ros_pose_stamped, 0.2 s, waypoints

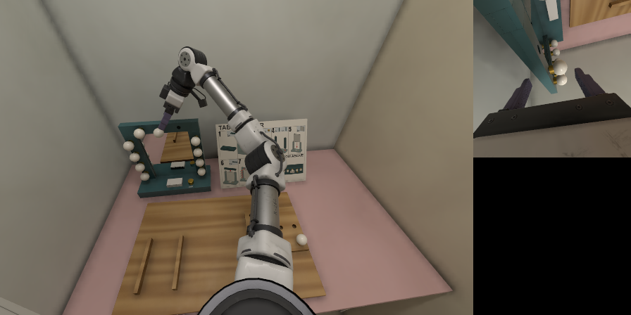R 719 412 353, -21 53 -82, -93 -37 0, 86. Base. Head 15 42. Camera 251 22 668, 72 19 -67, 26 -97 0
pose: {position: {x: 0.7187, y: 0.4124, z: 0.3527}, orientation: {x: -0.789, y: 0.535, z: 0.250, w: 0.169}}
gripper: {position: 0.0857}
base: {forward: 0.0000, left: 0.0000, turn_left: 0.000}
head: {pan: 0.263, tilt: 0.735}

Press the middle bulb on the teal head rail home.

pose: {position: {x: 0.7138, y: 0.4266, z: 0.3307}, orientation: {x: -0.789, y: 0.535, z: 0.250, w: 0.170}}
base: {forward: 0.0002, left: 0.0001, turn_left: 0.000}
